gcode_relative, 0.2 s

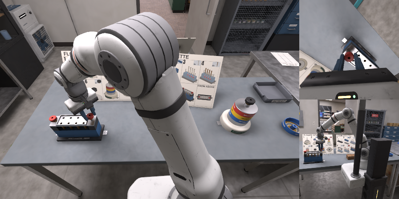R 410 389 157, 0 0 -100, -71 71 0, 29. Base. Camera 3 145 684, 68 -4 -73, -6 -100 0

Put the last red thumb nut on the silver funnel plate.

G91 G1 X0.0 Y-0.1 Z-5.6 A0.0 B0.0 C0.5 S17.4
